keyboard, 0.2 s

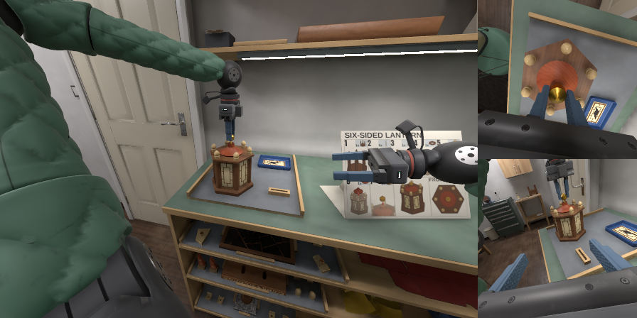R 267 202 381, -86 26 43, 45 0 89, 110. L -33 186 595, 0 100 0, 23 0 97, 29. Base. Camera 419, 0 43 90, 100 0 0

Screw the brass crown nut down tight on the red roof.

L> f9 x29
